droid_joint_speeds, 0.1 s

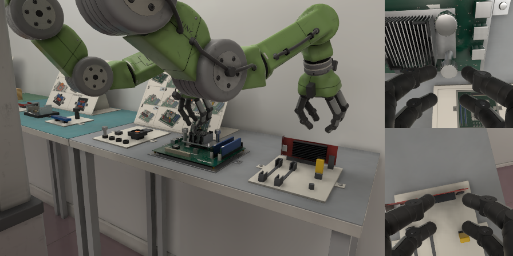R joints 18 -13 56 69 150 106 -131, 568 -337 1020, 42 -7 -90, -17 -99 0, 30, tips 18 -23 147, 18 23 147, -18 23 147, -18 -23 147. L joints -17 15 12 84 137 119 62, 578 60 964, 26 -2 -97, 7 100 0, 26, tips 18 21 147, 18 -21 146, -18 -21 147, -18 21 147. Torso joints 841. Base. Camera -232 -488 1192, 79 56 -25, 58 -82 1

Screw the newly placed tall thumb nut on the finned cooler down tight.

[0.00, 0.00, 0.00, 0.00, 0.00, 0.00, 0.00, 0.76, 0.000, 0.000, 0.000, 0.000, 0.000, 0.000, 0.000, 0.000, 0.000, 0.000, 0.000, 0.000, -0.19, 0.25, -0.10, -0.27, -0.74, 0.42, 2.06, 0.86, 0.000, -0.012, 0.000, 0.000, 0.010, 0.000, 0.000, 0.012, 0.000, 0.000, -0.010, 0.000, 0.000, 0.000, 0.000, 0.00]
